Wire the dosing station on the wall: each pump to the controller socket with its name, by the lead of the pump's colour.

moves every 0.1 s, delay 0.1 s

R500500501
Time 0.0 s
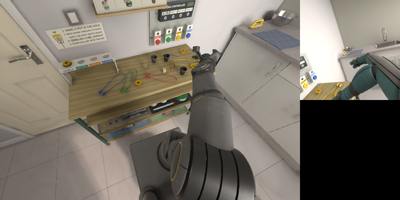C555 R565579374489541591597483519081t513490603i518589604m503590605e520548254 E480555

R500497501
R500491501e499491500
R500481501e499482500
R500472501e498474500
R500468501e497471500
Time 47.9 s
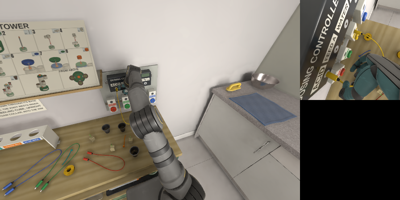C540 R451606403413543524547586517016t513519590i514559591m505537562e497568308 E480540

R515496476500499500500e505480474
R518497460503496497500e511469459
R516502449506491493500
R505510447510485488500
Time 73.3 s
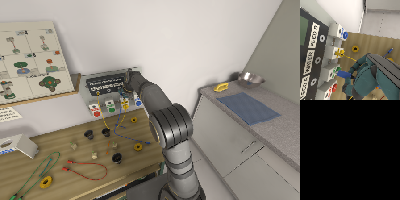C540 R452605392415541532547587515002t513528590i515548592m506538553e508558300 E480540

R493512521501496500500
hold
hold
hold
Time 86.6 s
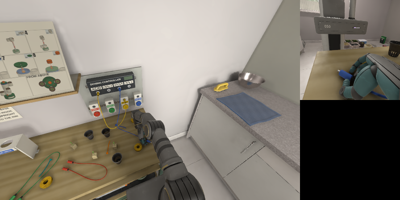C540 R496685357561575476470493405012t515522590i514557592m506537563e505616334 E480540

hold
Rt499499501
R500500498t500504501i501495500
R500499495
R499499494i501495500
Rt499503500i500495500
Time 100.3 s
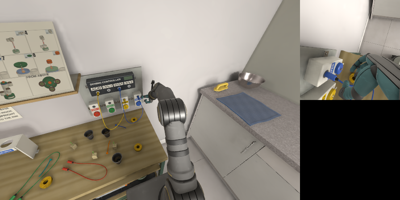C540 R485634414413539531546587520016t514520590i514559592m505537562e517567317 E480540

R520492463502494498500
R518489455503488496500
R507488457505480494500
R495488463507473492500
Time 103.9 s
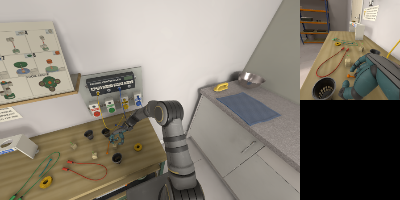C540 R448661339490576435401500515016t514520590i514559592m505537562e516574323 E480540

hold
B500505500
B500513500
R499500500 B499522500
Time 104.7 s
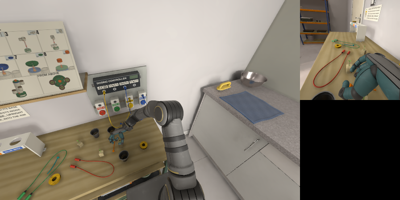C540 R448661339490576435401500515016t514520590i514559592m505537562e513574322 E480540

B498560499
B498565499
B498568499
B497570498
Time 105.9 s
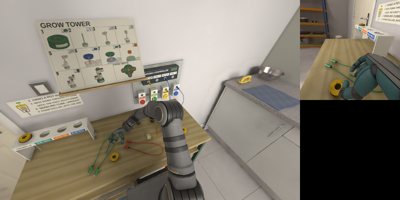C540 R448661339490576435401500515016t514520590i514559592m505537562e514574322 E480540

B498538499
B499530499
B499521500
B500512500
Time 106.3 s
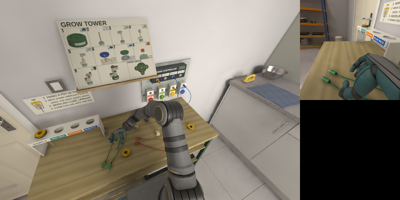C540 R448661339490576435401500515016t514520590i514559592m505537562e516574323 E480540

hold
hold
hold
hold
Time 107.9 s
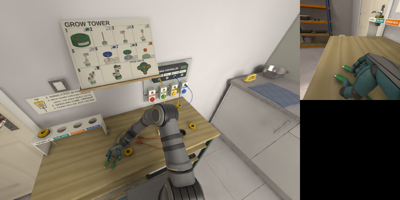C540 R444680321493575435401500512012t514522591i514557591m505537562e513584329 E480540

R500516494
hold
hold
hold
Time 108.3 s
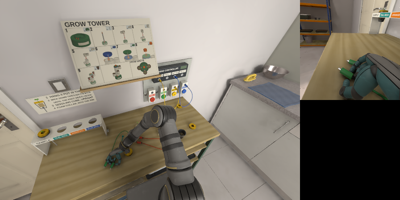C540 R444685319493576435401500512012t514522590i514557591m505537562e513587330 E480540

R500501500m500499501
hold
hold
Rm500500502
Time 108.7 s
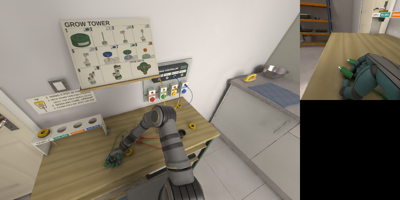C540 R444685319493576435401500512012t514522590i514557591m505536562e513587330 E480540

R500500500t500503500i500497500m500500501
R498499500500502500500t500505500i500495500
R495499500500503500500
Ri500495500
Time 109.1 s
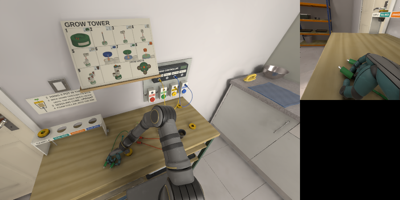C540 R443685319492576435401500512007t514525590i515554591m505536562e513587330 E480540

R497499500i500495500
Rt500498500i501495500
Rt500499499i500499499
Rt501504498i501496497m500501498
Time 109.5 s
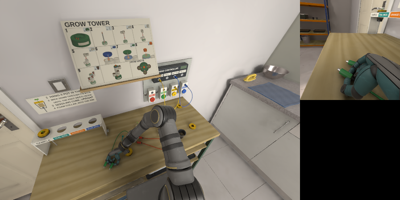C540 R442685319491576435401500514005t514525590i515550592m505536562e513587330 E480540

Rt501510496i501493496m500500497
Rt501510496i501492496
Rt501510496i502491496m500500497
hold
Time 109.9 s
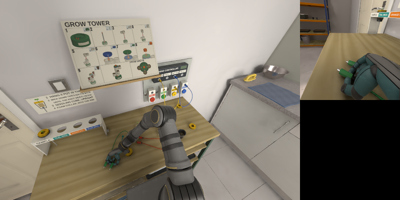C540 R442685319491576435401500514002t514528589i515549591m505536559e513587330 E480540

Rt501508497i501492496m500500497
Rt501504499i500495498
Rt501503499i500496498m500500497
R501497501t501504499i501495498
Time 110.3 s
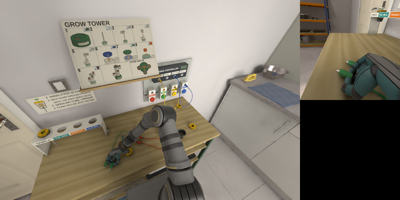C540 R442685319491576435401500514003t514528590i515549592m505536556e513587330 E480540

R501487503500501500500t501507497i501493496m500500498
R503475507500502498500m500501498
R504462514500503495500t501508497i501492496
R506453523500504492500
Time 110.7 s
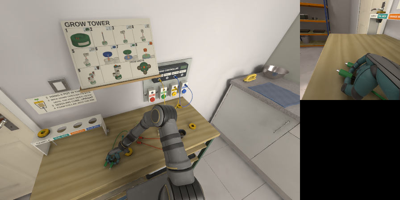C540 R443681320491576435401501515003t514528589i515549591m505537553e514582328 E480540

R507445531501505489500
R506440536501507486500t502509497i502491495
R503436538502508483500t502511496i502489494
R499433536503509482500t502512495i503488493
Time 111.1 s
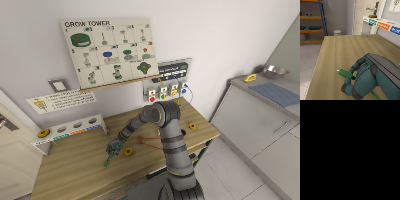C540 R444665329496577437403513521003t515528590i515549591m505537553e512569318 E480540

R493431532503510481500t502514493i503486491
R488429526503512482500t502515492i503485490
R483428518503513483500t502513494i503486492
R479428510502515484500t502512495i502488493
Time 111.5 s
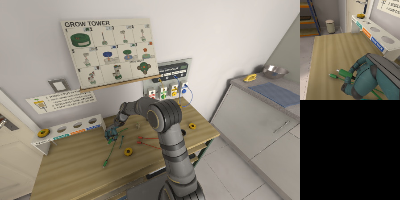C540 R443643339505579439410530532002t514528590i516549591m505537553e509562308 E480540

R477428502501517485500t502510496i502489494
R475429496500519487500t502507497i501492495
R474429489498521490500t502509496i500490494
R475430485496523492500t502511495i500488493
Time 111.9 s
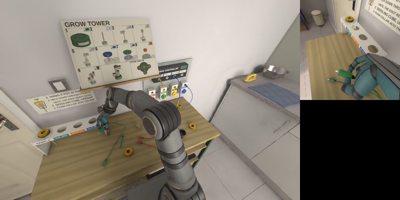C540 R435621340507579439423543547002t514528590i517549592m505537553e506559301 E480540

R477431481494526494500t503513494i501487492
R479432479492529496500t503514492i501485490
R482432478491532499500t503516491i504484489
R486433478489534502500t503517491
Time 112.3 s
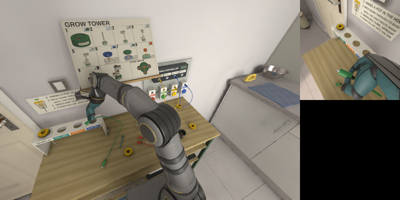C540 R427600334494575434442551563002t515528590i515549591m505537553e506557296 E480540

R490435479488535504500
R494438481488535507500t502514493i503485491
R498441483488535509500t501510496i502489494m500501499
R502442485489535511500t501507498i501492496
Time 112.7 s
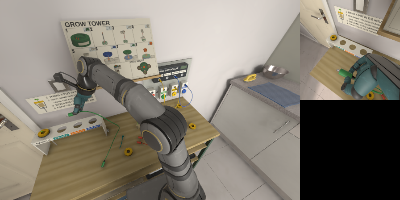C540 R423580327466566433465557574002t515528590i515549592m505538553e510553289 E480540

R505443487490535512500i501492495
R507443489491535514500
R510441492492534515500
R512439495493533516500
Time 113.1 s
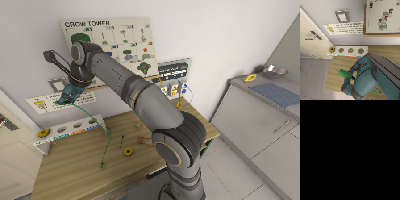C540 R423562323435553446486562577003t515528590i515549592m505538552e517550280 E480540

R513438497495529515500
R511440499497524513500
R508448500498516509500
R505459501499510506500
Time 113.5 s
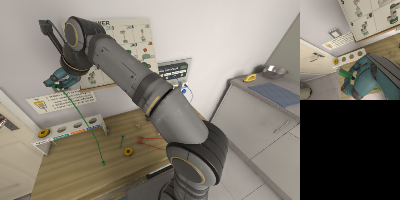C540 R426542323414539467500565576003t515528590i515549592m505538552e521549277 E480540

R503474501t502510495i502490494m500499501
Rt502512494i502489493
Rt502514493i503487492
Rt502515492i502485490
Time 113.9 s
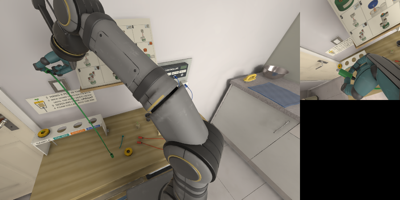C540 R426534323411536472502565576002t515528590i519549592m505538553e519549278 E480540

Rt503516492i500484489
Rt504517491
hold
hold
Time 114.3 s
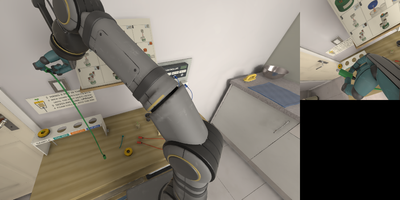C540 R426534323411536472502565576002t515528590i515548591m505537553e519549278 E480540

hold
R501500502
hold
hold
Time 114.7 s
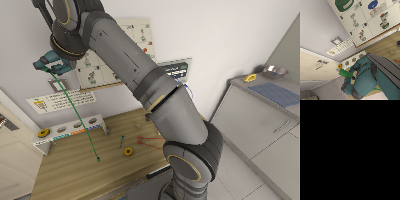C540 R426534323411536472502565576002t515529590i515548591m505537553e519549278 E480540

hold
hold
hold
hold
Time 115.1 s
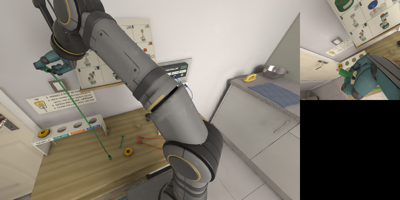C540 R426534323411536472502565576002t515529590i515548591m505537553e519549278 E480540

hold
hold
B500497500
B500489501
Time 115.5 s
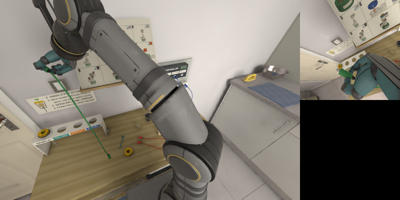C540 R426534323411536472502565576002t515529590i515548591m505537553e519549278 E480540

R502499502 B500478501
B501468501
B501458502
Rt502514493i503486491 B501450503
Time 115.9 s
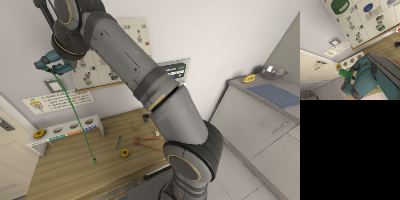C540 R427534324411536472502565576002t515529590i515548591m505537553e522549279 E480540

Rt502509496i502490494m500501499 B501443503
Rt502507498i502492496 B501438503
B501434503
B501431504
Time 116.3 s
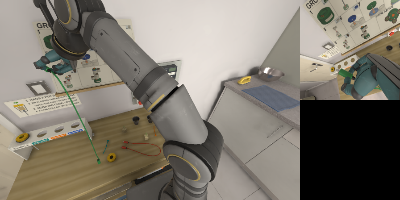C540 R427534323411536472502565576003t515528590i516549592m505538552e523549279 E480540

Rt501508496 B501430504
B501430504
B502432503
B502436503
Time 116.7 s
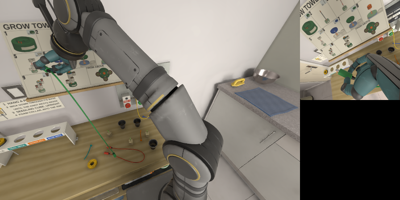C540 R426534323411536472502565576003t515528590i517549592m505538552e522549279 E480540

B501442503
B500449503
B500457502
B501466502
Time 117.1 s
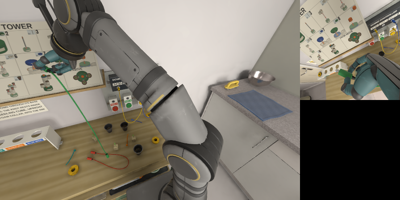C540 R426534323411536472502565576003t515528590i517549592m505538552e520549278 E480540

B501475501
B500485501
hold
hold
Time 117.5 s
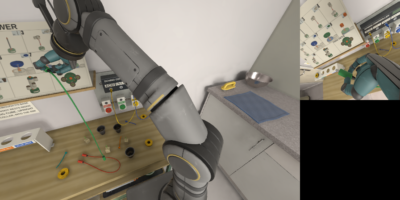C540 R426534323411536472502565576003t515528590i517549592m505538552e518549277 E480540

Rt502508497i500491495m500499501
hold
hold
hold
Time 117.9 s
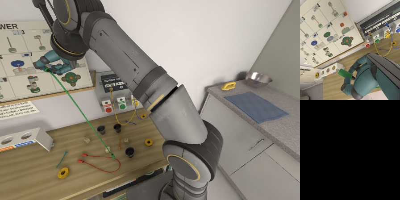C540 R426534323411536472502565576003t515528590i515549592m505538553e519549278 E480540

hold
hold
hold
hold
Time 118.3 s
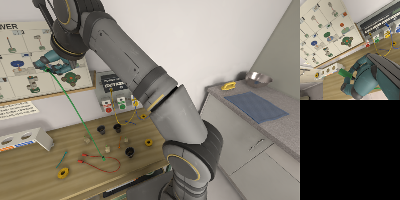C540 R426534323411536472502565576003t515528590i515549592m505537553e519549278 E480540

hold
hold
hold
hold
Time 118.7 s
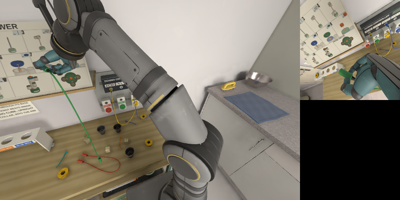C540 R426534323411536472502565576003t515528590i515549592m505537553e519549278 E480540

hold
hold
hold
hold
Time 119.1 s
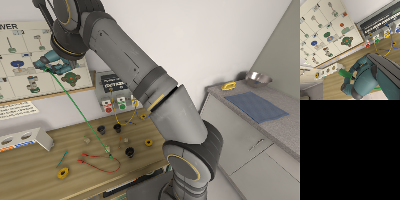C540 R426534323411536472502565576003t515528590i515549592m505537553e519549278 E480540

hold
hold
hold
hold
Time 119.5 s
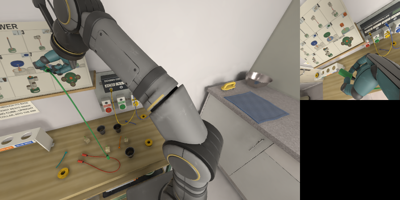C540 R426534323411536472502565576003t515528590i515549592m505537553e519549278 E480540

hold
hold
hold
hold
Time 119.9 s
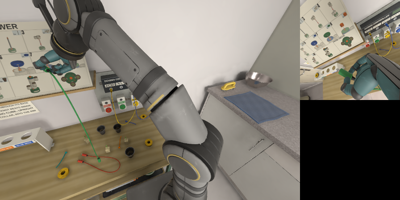C540 R426534323411536472502565576003t515528590i515549592m505537553e519549278 E480540

hold
hold
hold
hold
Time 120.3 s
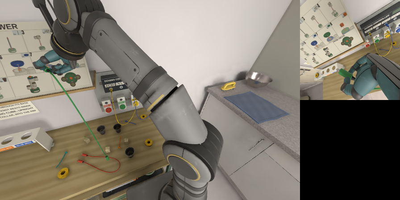C540 R426534323411536472502565576003t515528590i515549592m505537553e519549278 E480540

hold
hold
hold
hold
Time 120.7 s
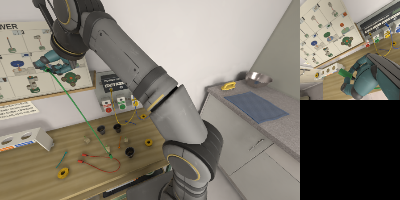C540 R426534323411536472502565576003t515528590i515549592m505537553e519549278 E480540

hold
hold
hold
R523499513501508494500
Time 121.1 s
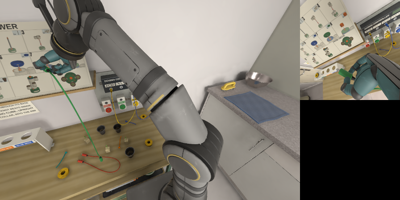C540 R426534323411536472502565576003t515528590i515549592m505537553e519549278 E480540

R545499526502516489500
R564498537503522484500
R572499541502524482500
R575499543501525481500t501511495i502489493
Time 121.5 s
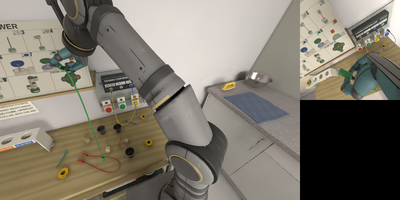C540 R439534331412546486521562575003t516528590i515549592m505537553e521549277 E480540

R577499544500525480500t502512494i503488492
R578499544499525480500t502514493i502486490
R580501544498525480500t503516492i501485489
R581508544497524480500t503517491i504484489
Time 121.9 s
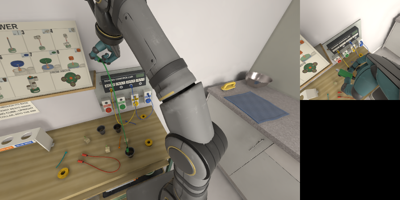C540 R463534345423563508552555566002t515528590i515548591m505537553e519550282 E480540

R582517544496523481500
R583528544494523481500
R585537544493522481500
R586544544492522481500
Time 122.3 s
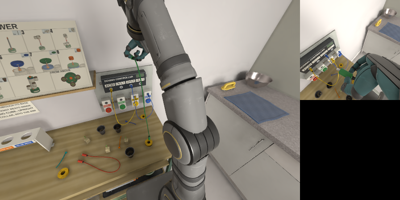C540 R488540359441577522576544548002t515528590i515548591m505537553e520550285 E480540

R584547541492521483500
R562549527493521492500
R535549510496521502500
R508545498498524510500
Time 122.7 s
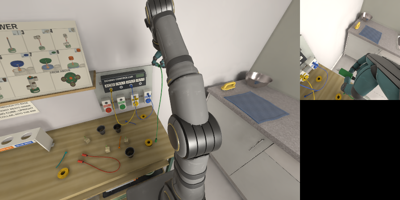C540 R511555370458587527590536526002t515528590i515548591m505537553e523550284 E480540

R490540494500527514500
R475538502500528512500
R464539514499527507500t502515492i503485490
R458540528498519501500t501510496i502489494m500501499
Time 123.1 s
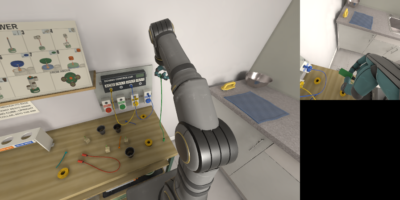C540 R509567370456581539588547500002t515528590i515548591m505537553e523549281 E480540

R457541538498511495500t501507498i502492496
R461543545499501491500
R465544549501493489500t502507497i499491495
R472546551505487488500t502510495i500490493
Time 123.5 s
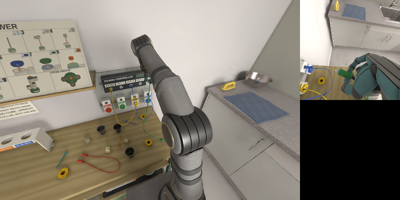C540 R496580381465584542590543489003t515528591i517549592m505538552e515554294 E480540

R477548553508483488500t502512494i500488492m500499501
R482549553511480490500t503513493i501487491
R486549553513478492500t503515492i500485490
R490547550513479495500t503516491i501484489
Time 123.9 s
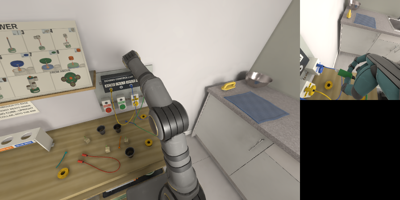C540 R489595398468585542595531508002t515528590i517548591m505538553e510559303 E480540

R493543547513481498500t502517491
R495535539510486500500
R496526532507490501500
R497516521
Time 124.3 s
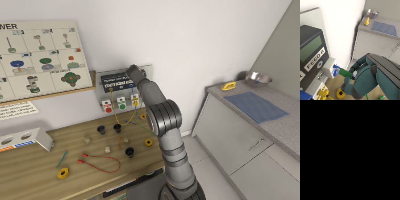C540 R486608412462581546592526529002t515528590i515548591m505537553e509562308 E480540

Rt502515492i503485490
Rt502511496i502489494m500501499
R501500501501500500500t502507498i502492496
hold
